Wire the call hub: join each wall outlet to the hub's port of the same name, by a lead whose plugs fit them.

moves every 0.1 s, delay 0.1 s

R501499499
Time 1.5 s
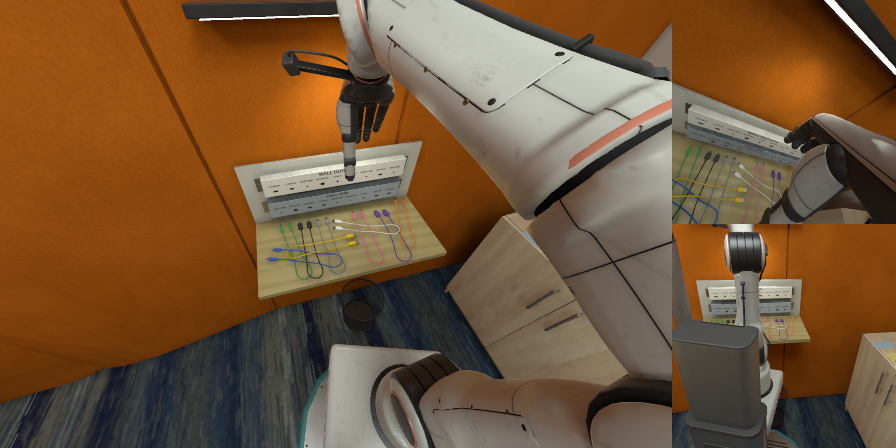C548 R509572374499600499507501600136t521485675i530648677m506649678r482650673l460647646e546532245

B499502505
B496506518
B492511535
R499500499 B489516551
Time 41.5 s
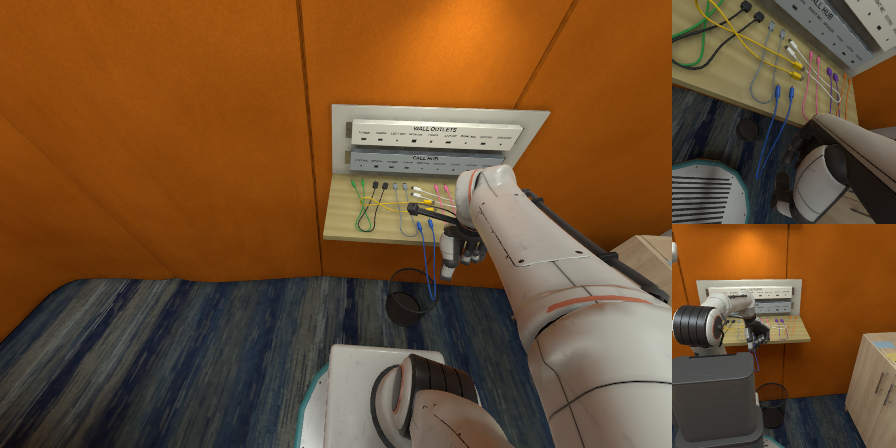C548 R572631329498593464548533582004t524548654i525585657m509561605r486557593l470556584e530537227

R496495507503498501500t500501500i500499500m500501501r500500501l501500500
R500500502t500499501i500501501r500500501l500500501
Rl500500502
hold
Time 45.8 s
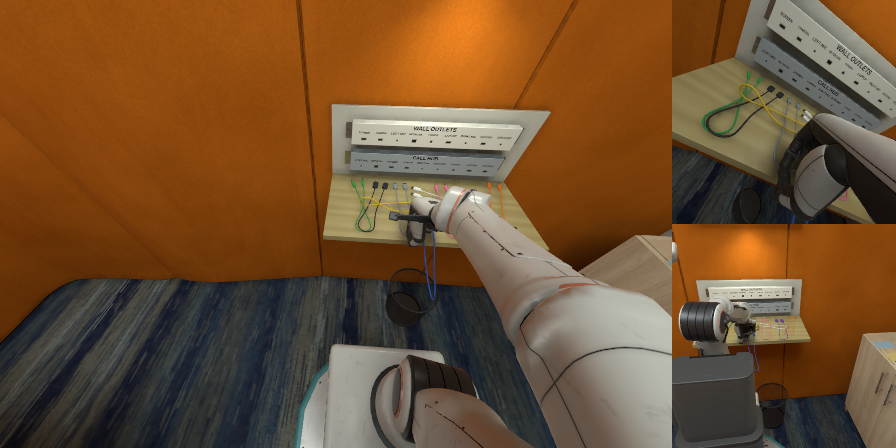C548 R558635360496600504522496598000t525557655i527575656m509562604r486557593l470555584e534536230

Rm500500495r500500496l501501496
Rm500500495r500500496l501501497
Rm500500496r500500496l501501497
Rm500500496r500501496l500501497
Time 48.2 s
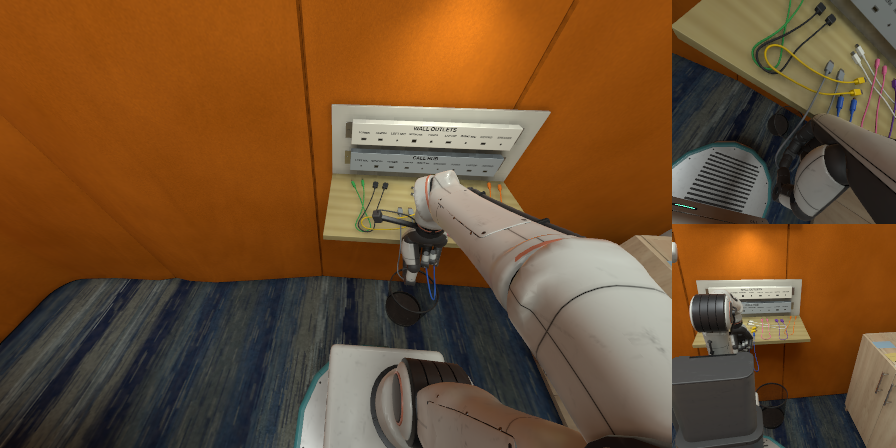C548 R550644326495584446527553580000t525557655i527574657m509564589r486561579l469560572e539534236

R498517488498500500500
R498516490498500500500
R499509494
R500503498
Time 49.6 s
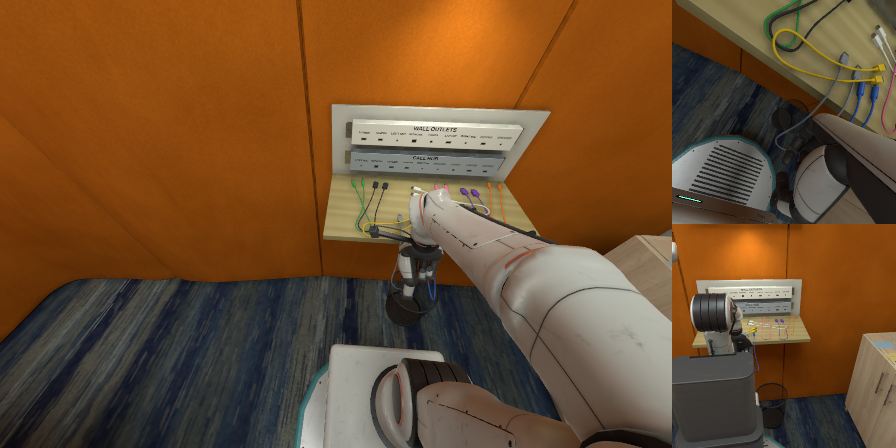C548 R549651321495582443527556578003t525548654i525585656m509560601r486559587l469557579e539533237

Rr500500503l501500502
Ri500499500m500500501l501500502
Rr500500503l501500502
R500498500r500499502l500500502
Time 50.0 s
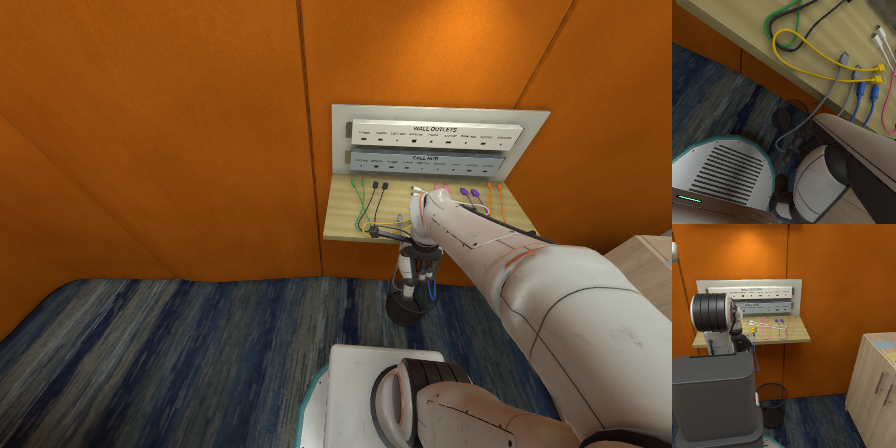C548 R549651321495582443527556578009t525545655i525589657m509561605r486558592l470556582e539533237

R500493500
R501486501t500504500i500496500
R505479505t500502499i500498499
R510472509t499500500i500499500
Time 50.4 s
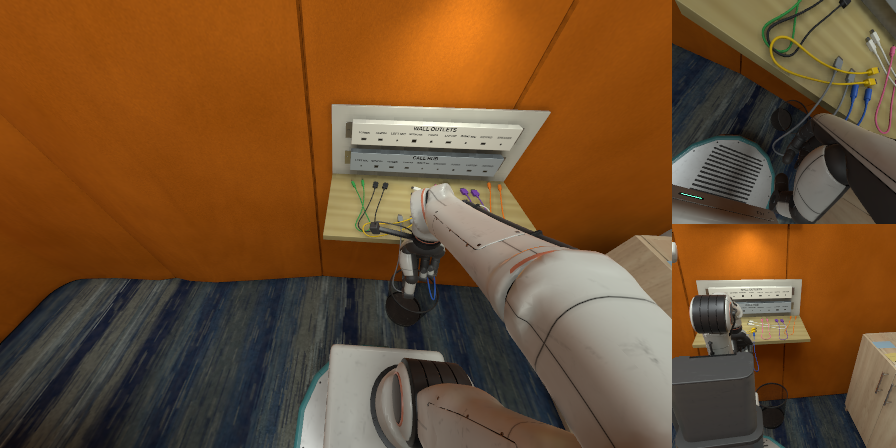C548 R550647321495582443527556579006t525547655i525587657m509562605r486557594l469556584e539534235

R514465513501500500500t500500499i500499499
R519462516502500500500t500503498i500495498m500500498r500500498l501500498
R527466519504499500500t500499500i500499500m500500499r500500499l501500500
R534473520506498500500t500501500m500500501r500500501
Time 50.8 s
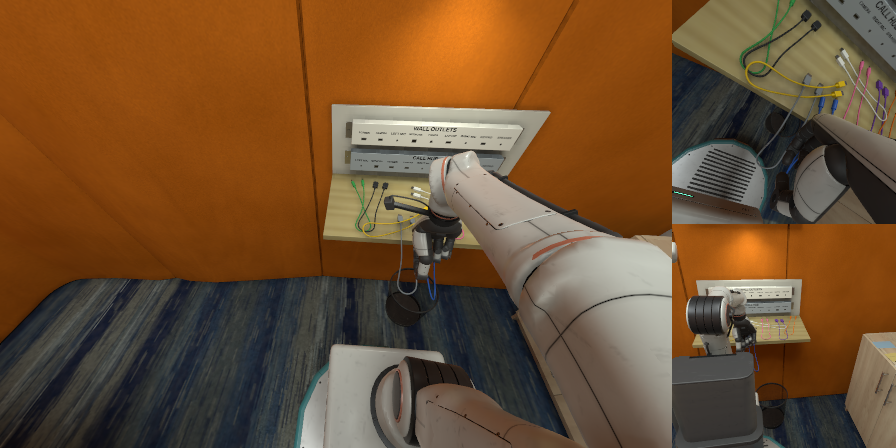C548 R555633326495584446527554580005t525548654i525585656m509561604r486557593l470556584e537534235

R538477522507498500500t500504499i500497499m500500499r500501499l500500499
R540480522507499500500t500499500i500500501m500501501r500500501l500500501
R541483522508499500500t500499501i500500501
R542487520509497500500
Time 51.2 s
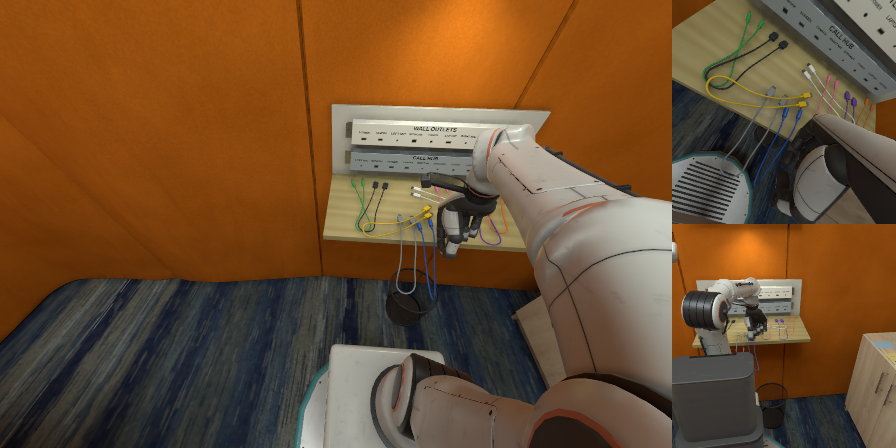C548 R573622337495589455525544586003t524549653i525585657m509562604r486557593l470556584e534533240

R544492518510495500500
R546497517511494500500t500501500m500500501
R546499516511494500500
R546500516511494500500
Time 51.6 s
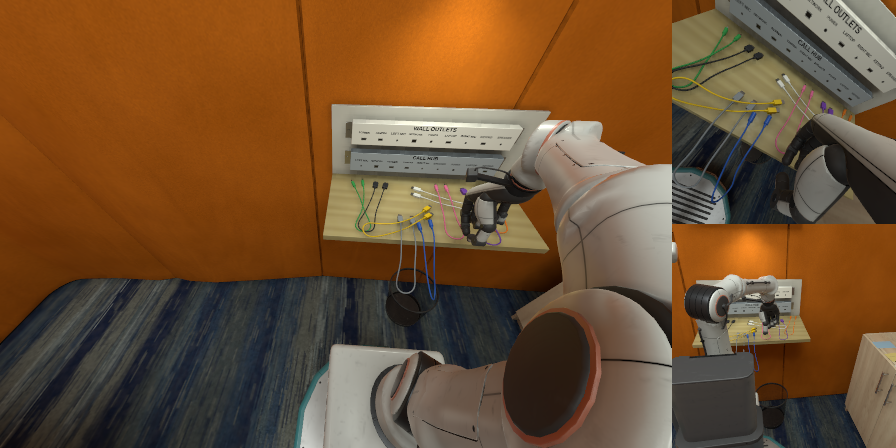C548 R593619346497595469517531593004t524548654i525585657m509562605r486557594l470556585e535532249

R547501516512494500500
R547502516512494500500
R545503516512494500500
R543507516512494500500
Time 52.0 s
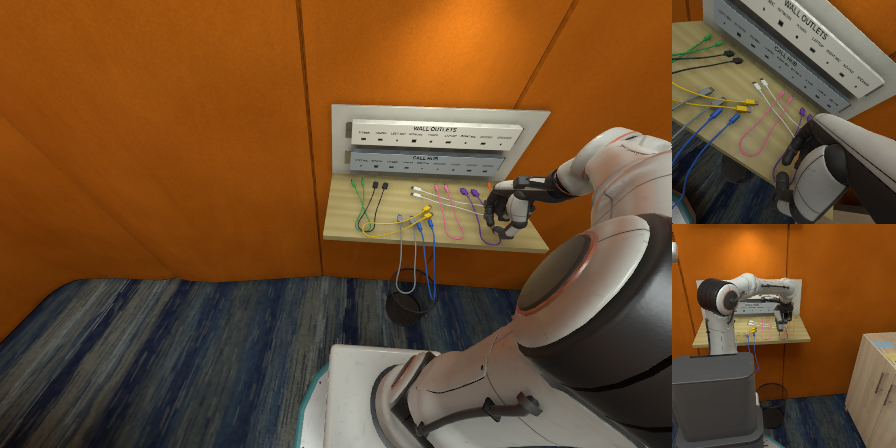C548 R611620353498599483509517598004t524549654i525585657m509562605r486557594l470556585e542531260

R538515516511495501500
R530521515510496502500
R521521512508497502500
R514517509506498501500
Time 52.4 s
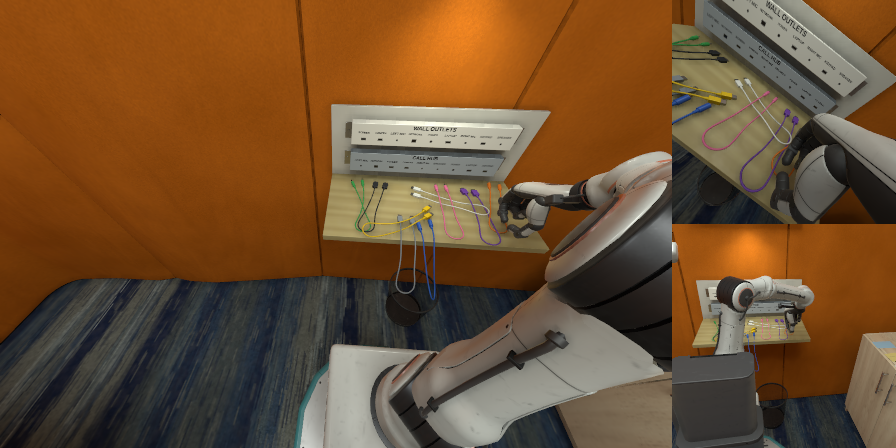C548 R628625361496600498501502600004t524549654i525585657m509562605r486557594l470556585e555533269

R506508504
R500502501
hold
hold
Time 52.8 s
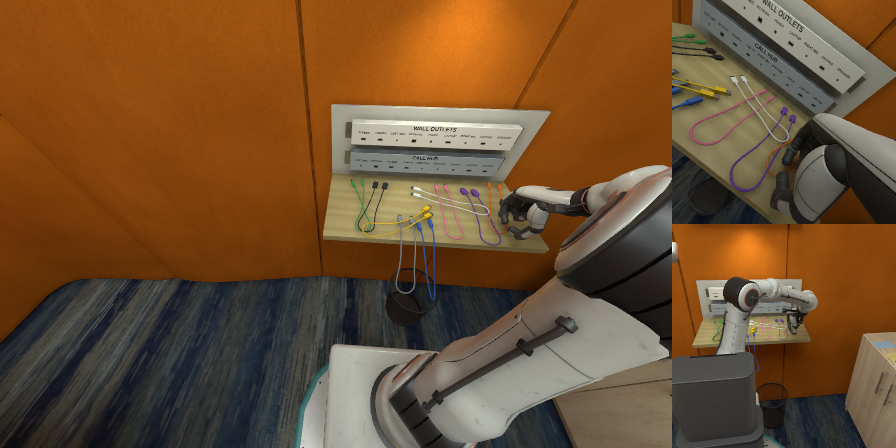C548 R632630363495600503499497600004t524549654i525585657m509562605r486557594l470556585e560534272

hold
hold
R498499499
hold
hold
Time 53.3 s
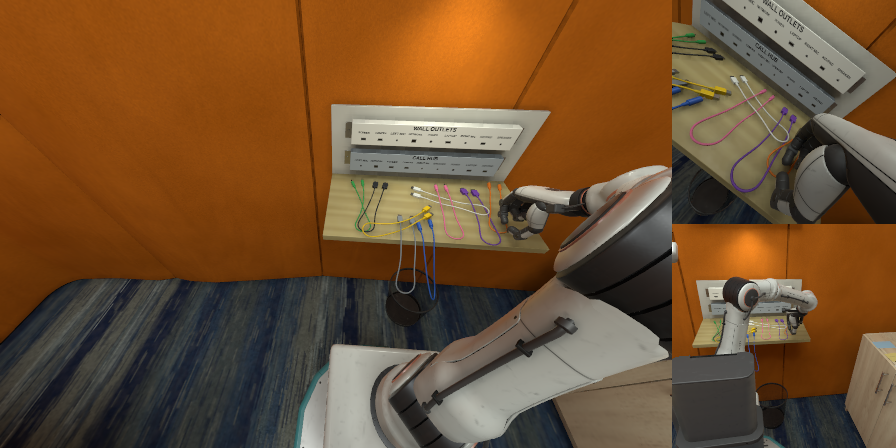C548 R632630363495600503499497600004t524549654i525585657m509562605r486557594l470556585e559534272

hold
R501506499500496500500
R503511498500492500500
R503511498500494500500
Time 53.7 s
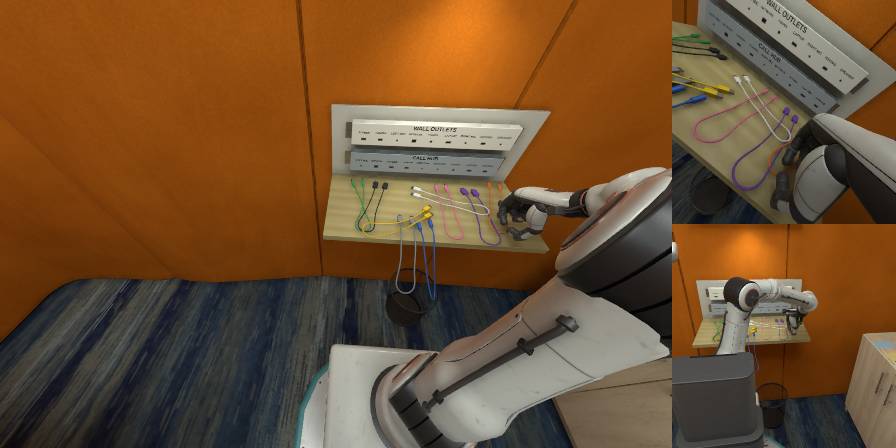C548 R632631363495600503495497600004t524549654i525585657m509562605r486557594l470556585e560534272

R501508498500497500500
R500507499
R500507500
hold
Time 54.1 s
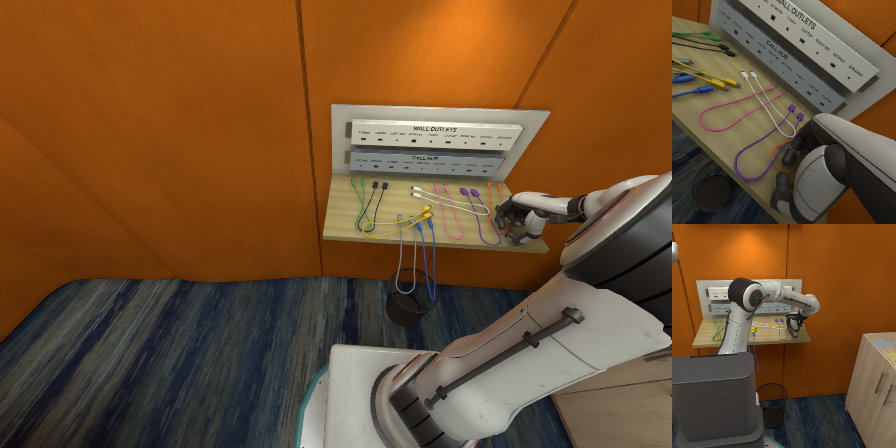C548 R633635363495600503491497599003t524549654i525585657m509562605r486557594l470556585e563535274

R499502499
Rt500502500i500498500
Rt500504501i500496501
hold
Rt500503500i500496500
Rt500503500i501495500
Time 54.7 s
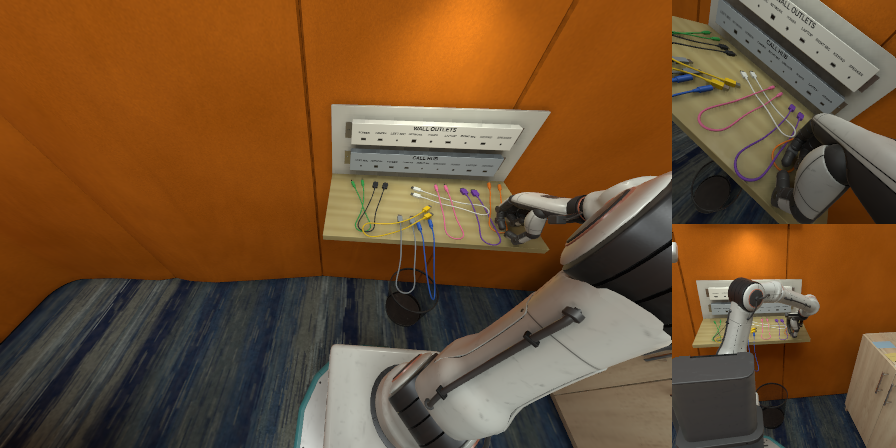C548 R633635363495600503491496600000t525552655i526581656m509562605r486557594l470556585e564535274

Rt500503500
Rt500503500i500496500
Rt500503500i500497500
Rt500503501i500497501
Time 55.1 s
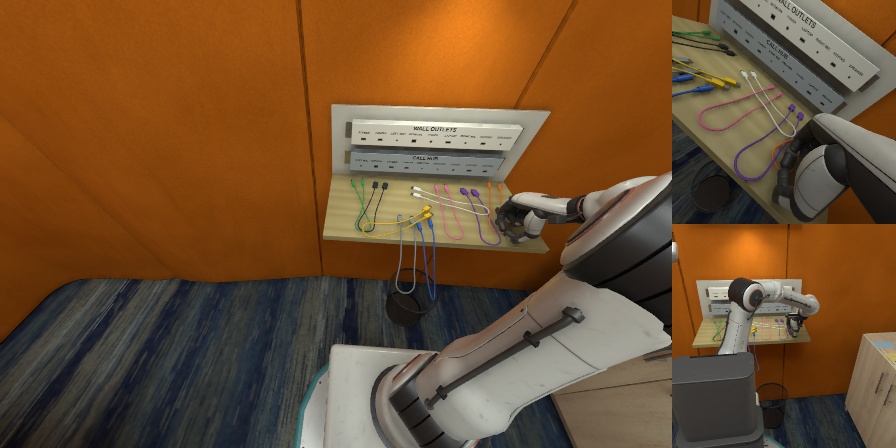C548 R633635363495600503491496600000t525556654i526576656m509562605r486557594l470556585e564535274

Rt500504500i501496500
Rt500504500
R499503499t500501499i501495499
Rt500503498i500497498m500500499r500500499l500500499
Rt500507496i500494496m500500495r500500496l500500496
Rt501510495i501491495l501501496
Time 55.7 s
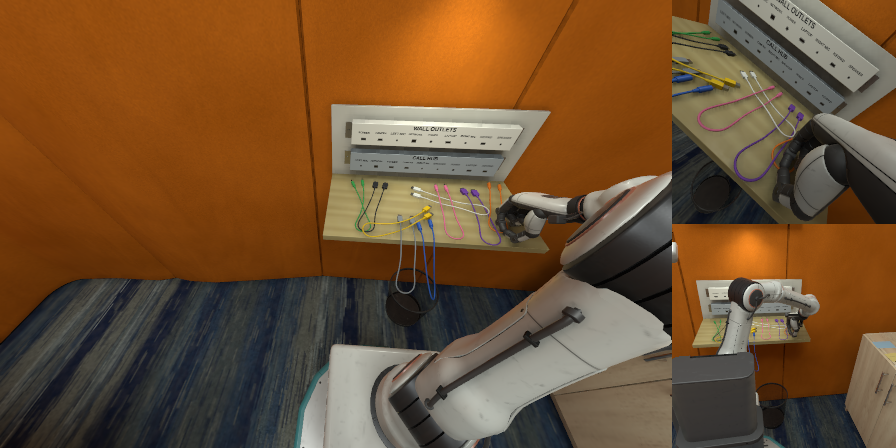C548 R633635363495600503491496600000t525557655i527574657m509562605r486557594l470556584e564535274

Ri502491496m500500495r500500496l501501496
Rm500500496r500500496l501501497
Rm500500496r500500496l501501497
Rm500500496r499501496l500501497
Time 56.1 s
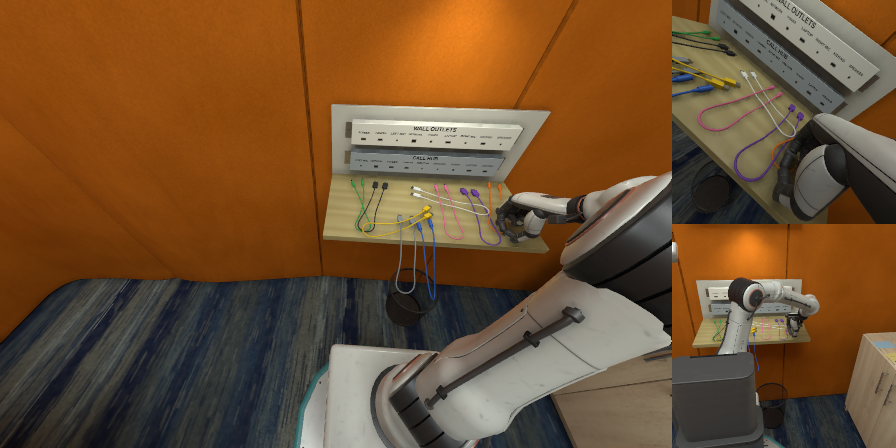C548 R633635363495600503491496600000t525557655i527574656m509562599r486557588l470557579e564535274

Rm500500496r499501496l500501497
Rm500500496r500501496l500501497
R499502499m500500496r500501496l500501497
R498498497497500499500m500501496l500501497
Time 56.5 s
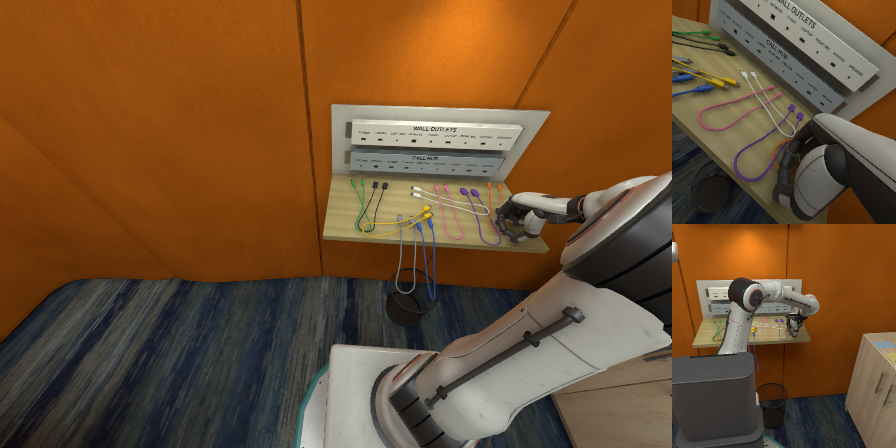C548 R633635363495600503491496600000t525557655i527574656m509562593r486558583l469559575e564535274

R498493493493500497500r499502498
R499492487491502497500m500501498
R500495480491504498500r499502499
R500499474490505499500r500502499
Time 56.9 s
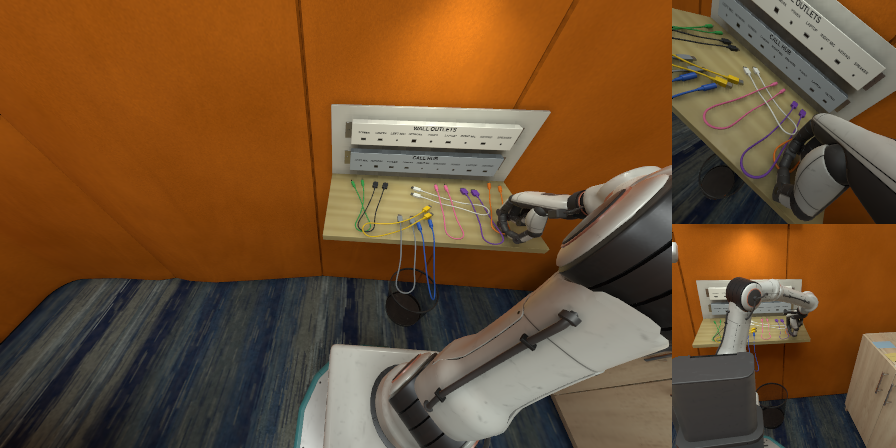C548 R633634360498600496491503600000t525557655i527574657m509563590r486559580l469560572e561535273

R499501471488505500500
R499501469487506500500
R500502469487506500500
R501504469487506499500
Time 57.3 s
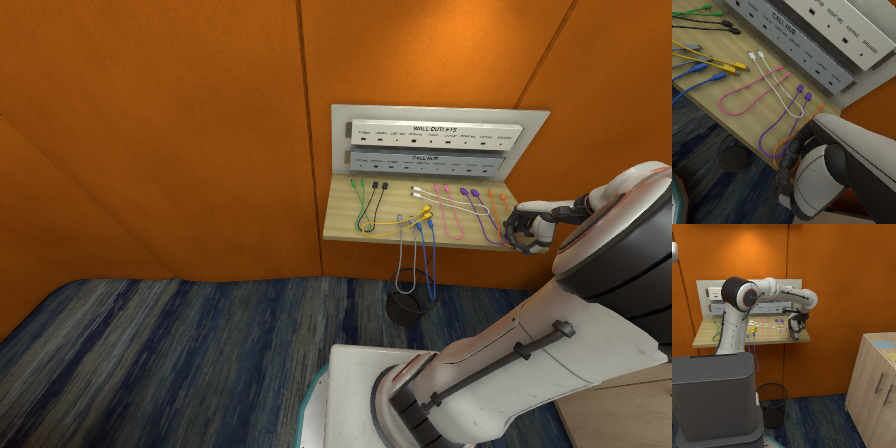C548 R632634346497598479500521598000t525557655i527574657m509564589r486561579l469560572e558533271

R502505470487505499500
R501509471488504499500
R501511473489502500500
R501512474490501500500
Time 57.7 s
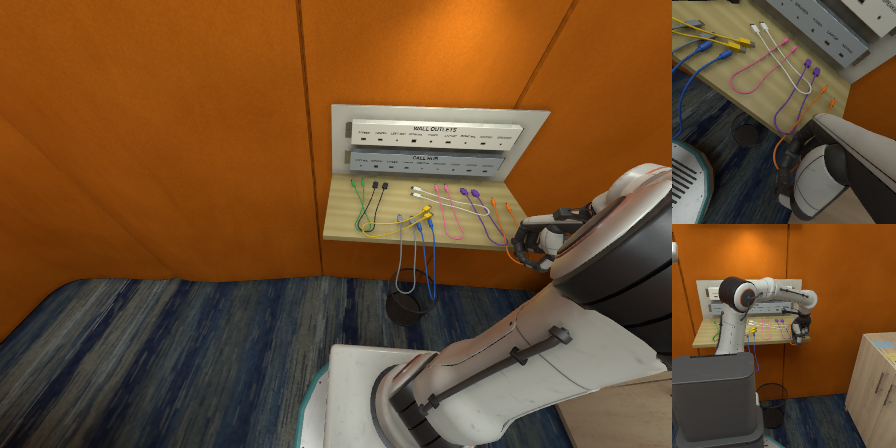C548 R633636334496593464507536593000t525557655i527574657m509564589r486561579l469560572e556533269

R501514475491501500500
R500515478493501499500
R500516482495501499500
R500516485497500500500
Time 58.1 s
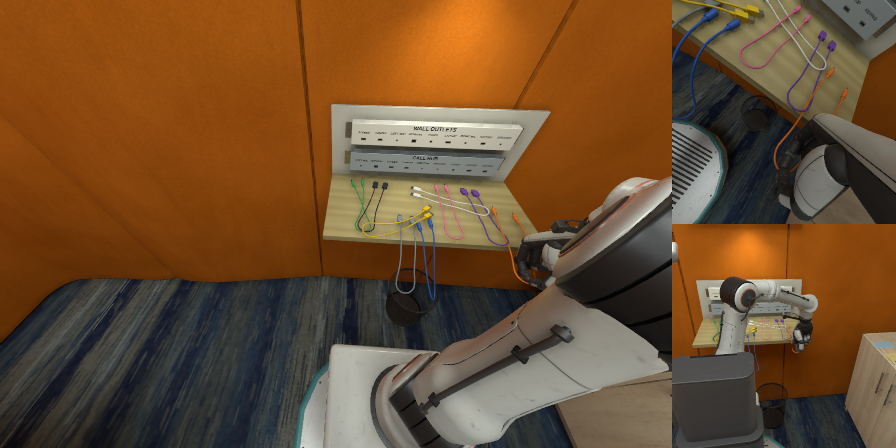C548 R633642321495587451510549587000t525557655i527574657m509564589r486561579l469560572e557533269

R500518487
R501518488498500500500
R500516489498500500500
R500509494
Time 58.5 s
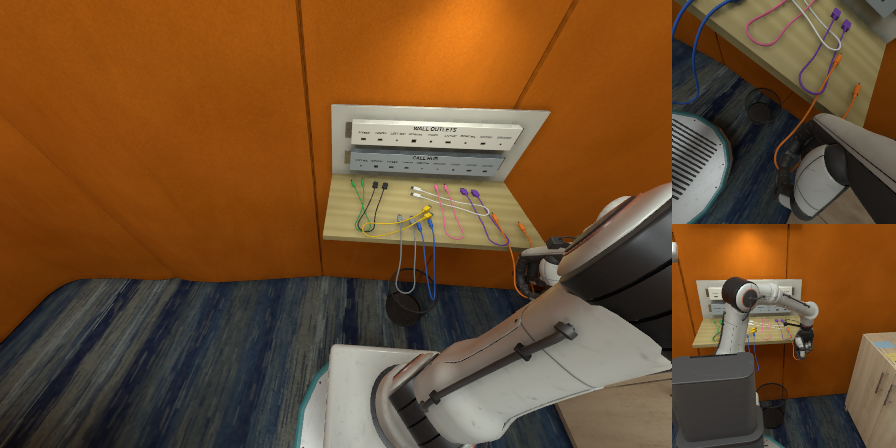C548 R634649316495586449510552585000t525557655i527574657m509564589r486561579l469560572e559534270

hold
hold
hold
Rt500505497i500497497m500499504r500499502l501499502
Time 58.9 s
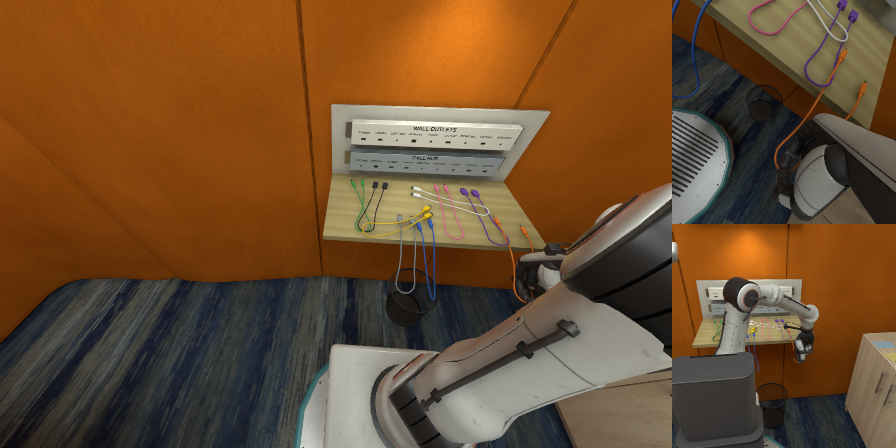C548 R634652313494585448510553584000t525557655i527574657m509564589r486561579l469560572e560534270

Rt500495499i499507499m500499508r500497509l502497507
Rt500489500i498513500m499499514r500498508l501497508
Rt500487502i498513501m499499511r500498510
Rt499492500m500500507r500499507
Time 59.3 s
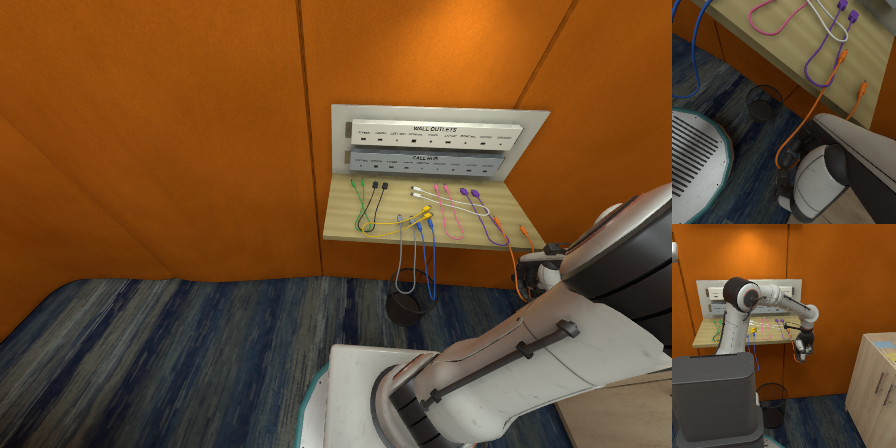C548 R634652314495585448510553584000t525552654i526581656m509562598r486558587l470557579e560534270

Rm500500503r500499504l500500502
Rr500500502l500500502
Rl500500502
Rt500501500l500500502
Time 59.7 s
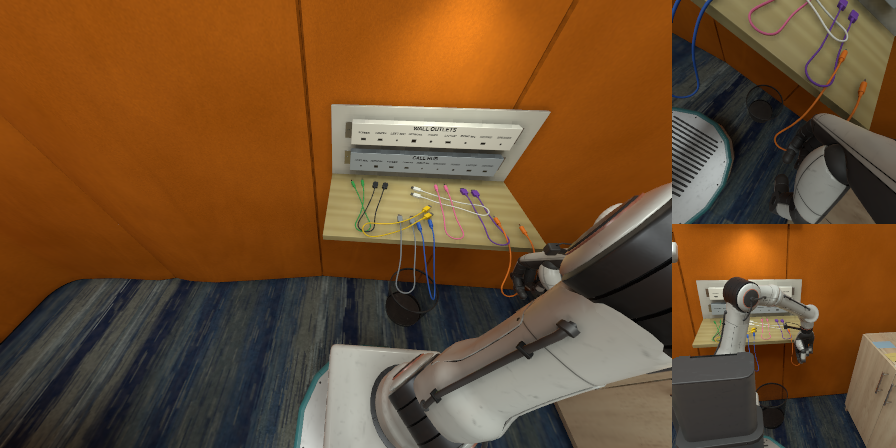C548 R634652314495585448510553584010t524544654i525589657m509562605r486557593l469556581e560534270

hold
R499494499l501499501
R499487500t500502501i500497500l501499501
R498478505501501499500t500501500i500498499
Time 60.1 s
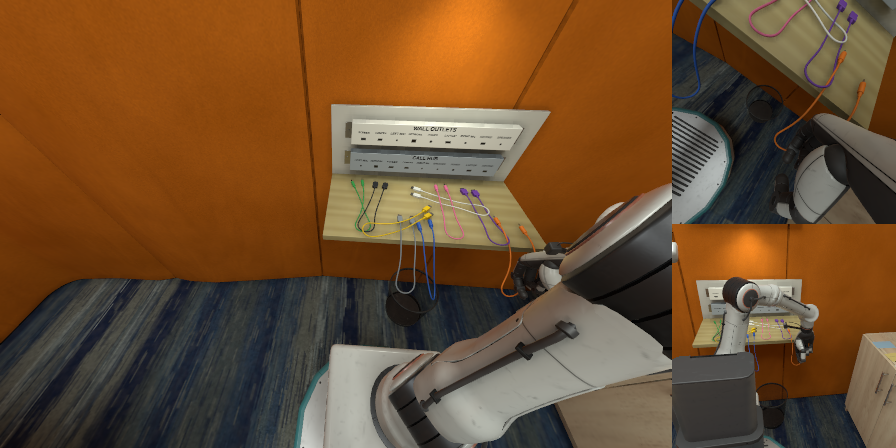C548 R634651313495585448510553584009t524545654i525589657m509562605r486557594l470556584e559534270

R497472511503503498500t501504499i501495498m500500498r500500497l500500499
R494465517505505497500t500499500i500499500m500500501r500500499l500500501
R492463521507507496500t500502499i500497499m500500499r500500499l500500499
R490468523509509495500t500500501i500499501m500500501r500500501l500500501
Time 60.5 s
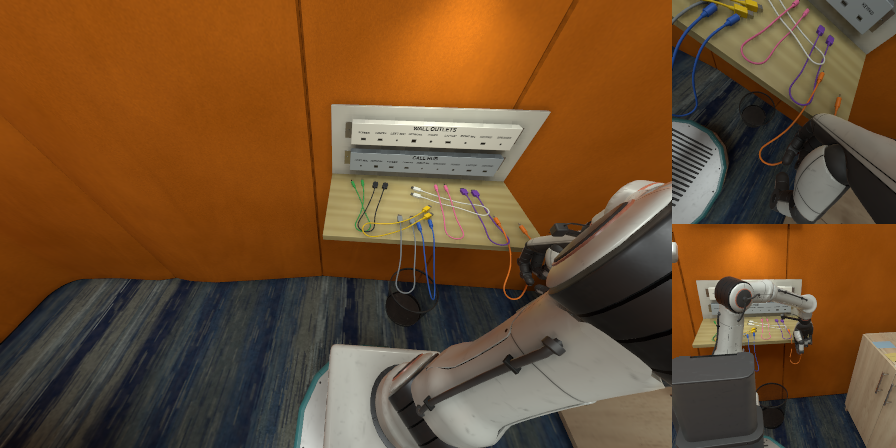C548 R632638320495588453516547587005t524547654i525586656m509561605r486557593l470555584e553532267

R490477524511511495500t500502499i500498499l501500500
R489483526513512495500t501505498i501495498m500501497r500501497l501501497
R488487527513512495500t500501500i500500501m500501501r500500501l501500500
R488492526514512496500i500501501l500500501
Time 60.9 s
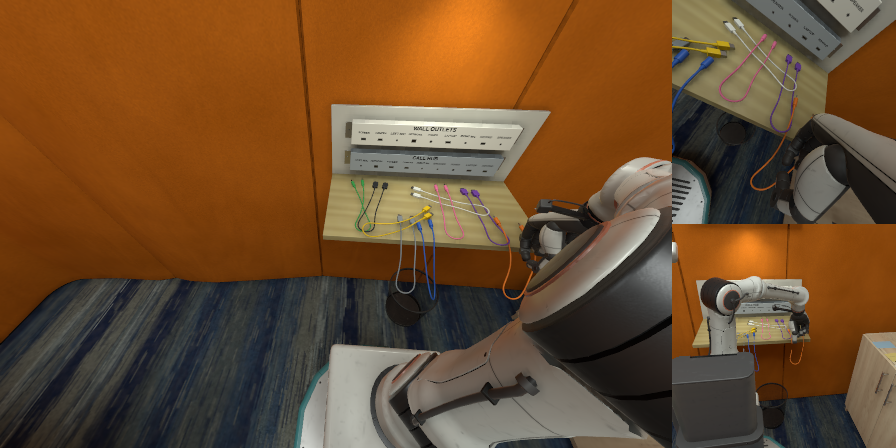C548 R628628332496595469534530589000t525551653i526582655m509562603r486557591l470556583e544531261

R489496526515512497500
R489500526515511497500
R489504525515511498500
R490506523515510498500
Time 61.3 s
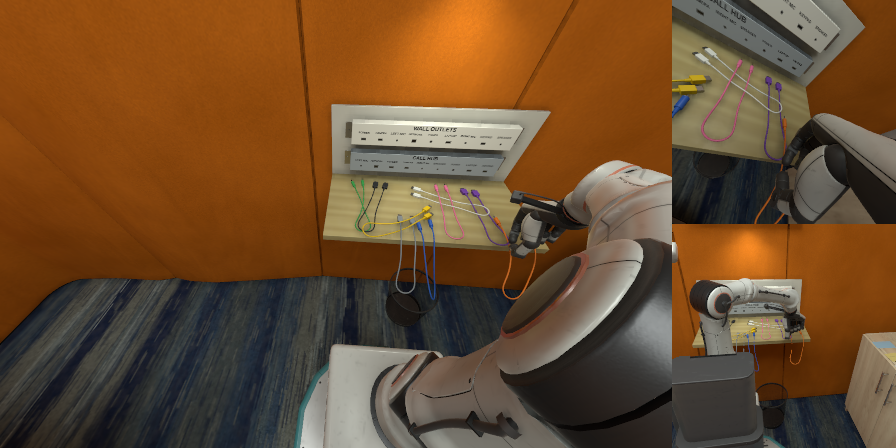C548 R623627345497599489551511585003t525549654i526585657m509562605r486557594l470556584e537531255

R492505520513508498500
R495503512508505499500
hold
hold
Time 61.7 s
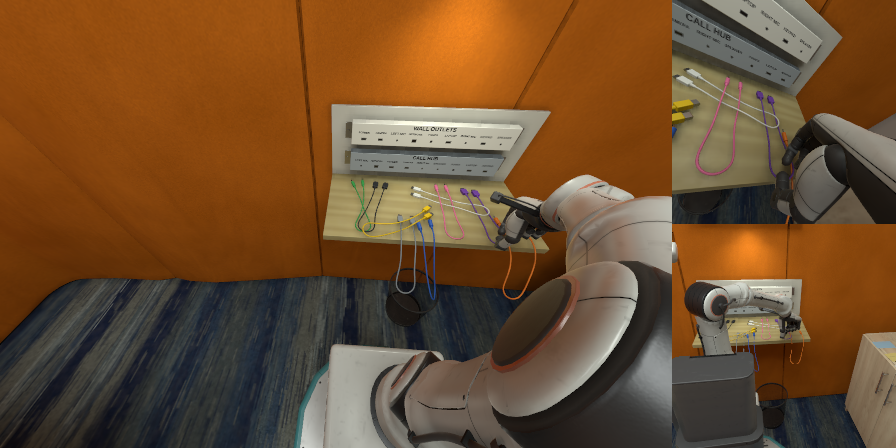C548 R620629352499600504560497580003t525549654i526585657m509562605r486557594l470556584e535531252

hold
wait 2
R500500500
R501500500
hold
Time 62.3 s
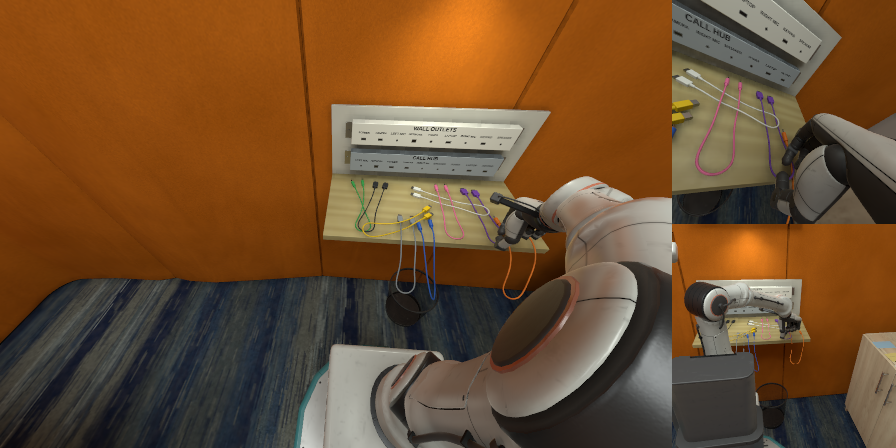C548 R621629352499600505560497580003t525549654i526585657m509562605r486557594l470556584e535531252

R500500500
hold
R500500500
R500503500500501500500
R499510499500504500500
R499513498500505500500
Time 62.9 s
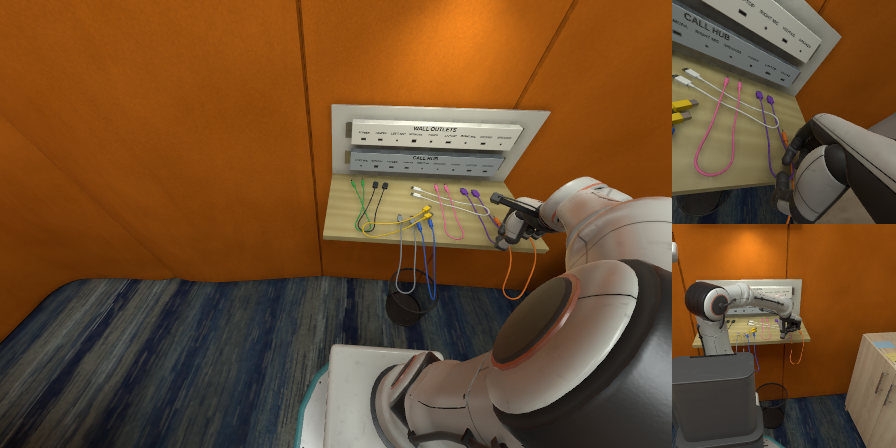C548 R621629352499600505560497580003t525549654i526585657m509562605r486557594l470556584e535531253

R499511499
R499508499
R500507500
R500506500
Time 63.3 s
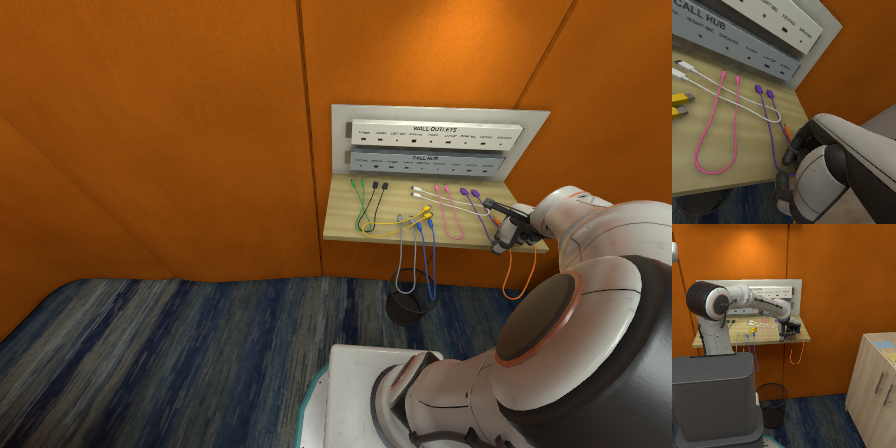C548 R620634352499600505564497577003t525549654i526585657m509562605r486557594l470556584e536531253

hold
Ri499501501
Rt500502501i500498501
Rt500504501i500496501
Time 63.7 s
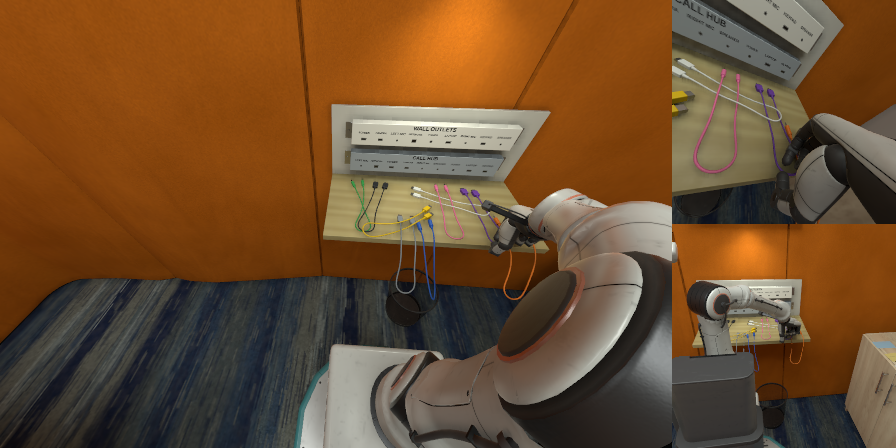C548 R621635352499600505564497577003t524549654i526584656m509562605r486557594l470556584e536531254

hold
Rt500504500i500496500
Rt500503500i500496500
Rt500503500i500496500
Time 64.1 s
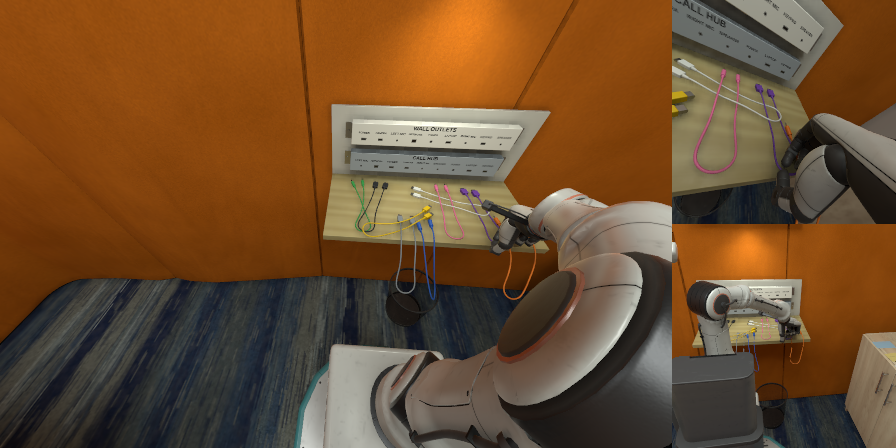C548 R621635352499600505564497577000t524553654i526580656m509562605r486557594l470556584e536531254

Rt500503500i500496501
Rt500503500i500496501
Rt500504500i500496500
Rt500504500i500495500
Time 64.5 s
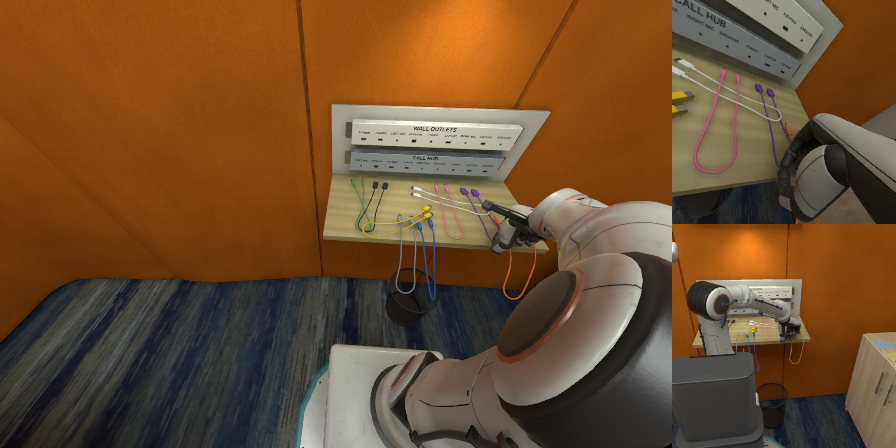C548 R621635352499600505564497577000t524556655i526576656m509562605r486557594l470556584e536531254

Rt500500499i500499500
Rt501504498i501496498m500500499r500500498l500500499
Rt501508496i501493496m500499495r500500496l501500496
Rt502510495i502490495r500500496
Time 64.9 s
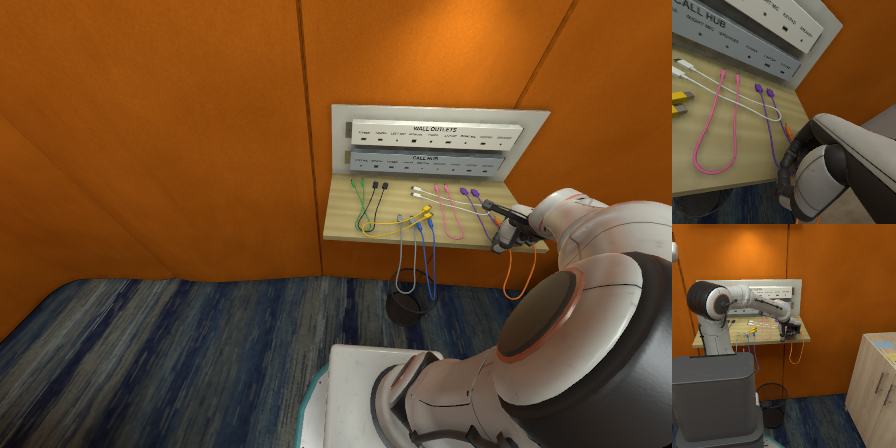C548 R621635352499600505564497577000t524556655i526576657m509562605r486557594l470556584e536531254

Rt501510496m500500495r500500496l501501496
Ri502491496m500500495r500500496l501501496
Rr499500496
Rm500500496r499501496l500501497
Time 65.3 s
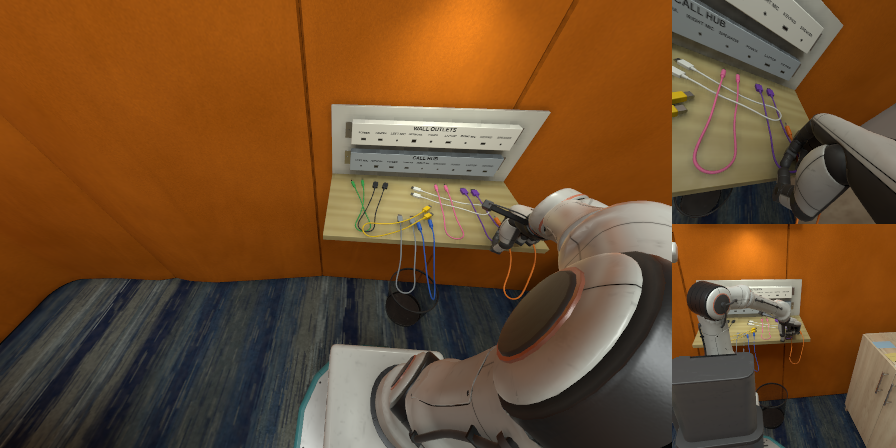C548 R621635352499600505564497577000t525557655i527576656m509562598r487557588l470556579e536531254

Rm500500496r500501496l500501497
Rm500500496r500501496l500501497
Rm500501496r500501497l500501497
R498502499m500501497r499502498
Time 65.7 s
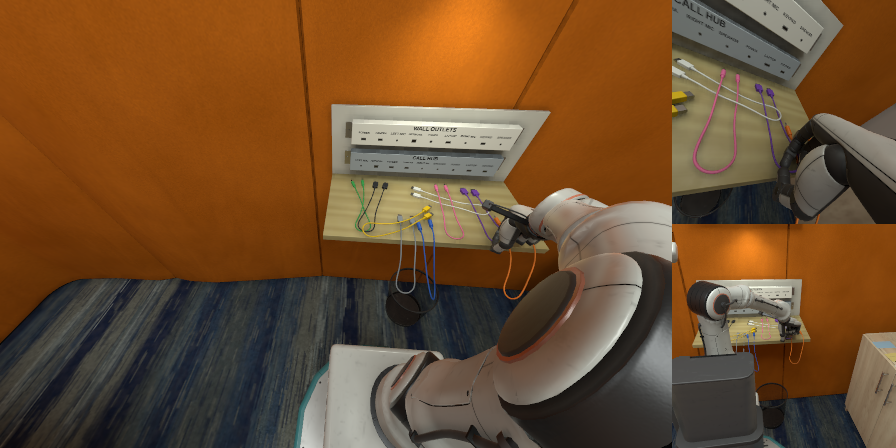C548 R621635352499600505564497577000t525557655i527576657m509562594r486557583l470558575e536531254

R498498498496499500500m500502498r499502498l500501498
R497494496492498500500m500502498l500501499
R496493491489497500500t501509495m500501499r500502499
R493494485487496501500r500502499
